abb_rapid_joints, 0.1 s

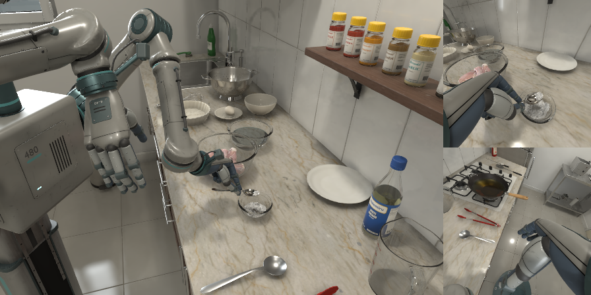R joints 150 33 74 110 76 121 -81, 415 -45 1228, 14 36 -92, 42 -87 -27, 93, tips 15 -10 122, 21 103 119, 4 105 123, -13 105 119, -28 101 98. L joints 143 22 28 123 57 83 -17, 528 216 986, 56 -3 -83, 2 -100 4, 0, tips 16 -42 123, 17 -57 121, 7 -34 71, -8 -29 64, -17 -31 57. Torso joints 818. Camera 713 -445 1545, -28 80 -52, 94 33 0
T_ROB_R: MoveAbsJ [150.4,32.6,74.0,110.3,75.7,121.4,-81.1], vmax, fine, tool0;
T_ROB_R: g_MoveTo 93.1;
T_ROB_R: Set_thumb [14.8,-9.7,122.0];
T_ROB_R: Set_index [21.3,103.4,119.1];
T_ROB_R: Set_middle [3.9,105.1,122.9];
T_ROB_R: Set_ring [-12.6,105.4,119.5];
T_ROB_R: Set_little [-28.3,101.5,98.4];
T_ROB_L: MoveAbsJ [143.3,22.1,27.9,122.7,56.7,83.1,-17.5], vmax, fine, tool0;
T_ROB_L: g_MoveTo 0.0;
T_ROB_L: Set_thumb [16.0,-41.6,123.1];
T_ROB_L: Set_index [16.5,-56.9,121.2];
T_ROB_L: Set_middle [7.1,-33.6,71.4];
T_ROB_L: Set_ring [-7.5,-28.9,63.7];
T_ROB_L: Set_little [-17.0,-31.1,56.5];
Set_torso [818.3];

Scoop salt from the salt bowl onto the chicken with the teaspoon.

T_ROB_R: MoveAbsJ [150.4,32.5,74.0,110.3,75.8,121.4,-81.0], vmax, fine, tool0;
T_ROB_L: MoveAbsJ [143.1,20.7,29.0,122.7,57.3,86.0,-13.7], vmax, fine, tool0;
T_ROB_L: Set_thumb [17.2,-53.6,118.7];
T_ROB_L: Set_index [17.4,-49.6,119.4];
T_ROB_L: Set_middle [7.4,-33.0,70.2];
T_ROB_L: Set_ring [-7.8,-29.2,62.4];
T_ROB_L: Set_little [-16.5,-31.1,57.3];
